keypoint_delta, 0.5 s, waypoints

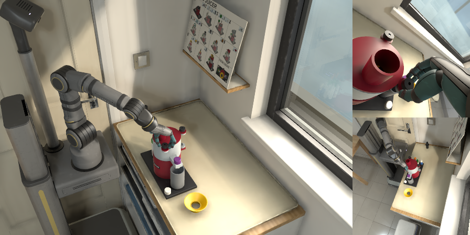R -51 940 1012, -1 100 0, 100 1 -3, 28, tips 13 19 105, 18 60 105, 3 60 105. Base. Camera 1177, 0 62 78, 100 0 0

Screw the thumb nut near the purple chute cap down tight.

R499499499530501449473500550t500500500i500500500m500500500 B500500500
